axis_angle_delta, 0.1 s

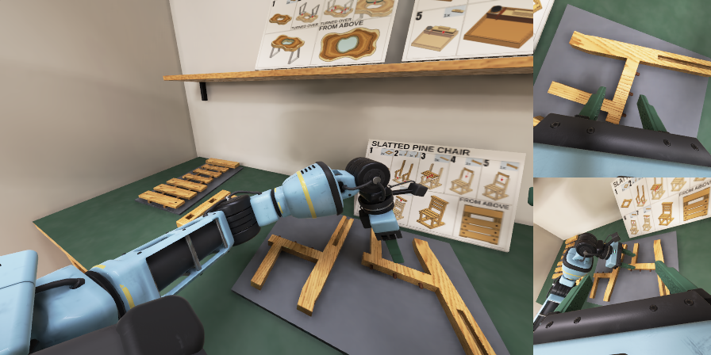R 543 -89 319, 54 63 -56, 55 -77 -33, 110. L 651 50 87, 18 -46 -87, -93 -37 0, 56. Base. Head 43 26. Camera 202 63 435, 66 61 -44, 68 -73 0

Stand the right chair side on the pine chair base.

right position: 0.0 0.0 0.0; rotation: 0.70 -0.30 0.65 0.1
left position: 1.2 -3.1 -0.5; rotation: 0.01 0.00 -1.00 6.3
base: 0.0 0.0 0.0
head: -0.1 0.0
